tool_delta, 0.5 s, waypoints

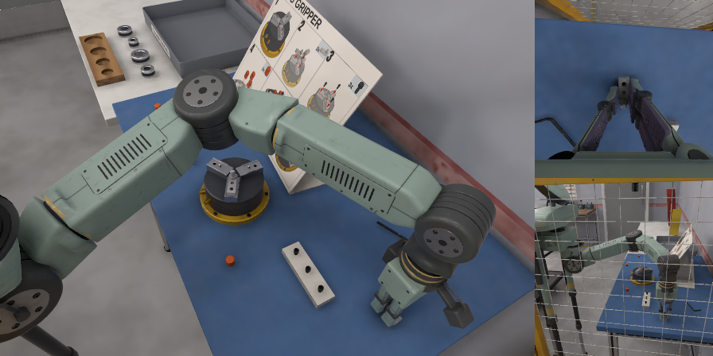R 225 581 233, 0 100 0, -85 0 -52, 16. Camera 601, 3 75 66, 100 -4 0

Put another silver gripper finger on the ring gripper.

R481504441500500489484
